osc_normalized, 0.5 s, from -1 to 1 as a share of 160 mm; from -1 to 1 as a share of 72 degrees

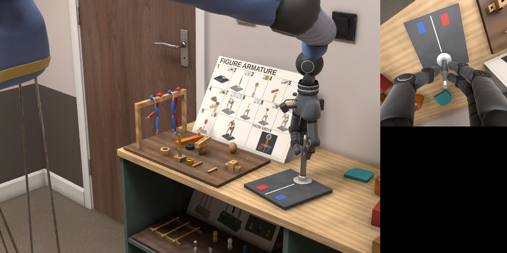R 764 -553 118, 1 0 -100, 63 78 0, 16, tips 0 -20 176, 15 18 178, -15 18 178. Base. Camera -769 -1289 825, 75 56 -35, 60 -80 -1

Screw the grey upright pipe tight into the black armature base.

[0.017, -0.004, 0.001, -0.010, 0.004, 0.728, 0.79, 0.000, 0.000, 0.000, 0.000, 0.000, 0.000, 0.000, 0.000, 0.000, 0.000, 0.000, 0.000]
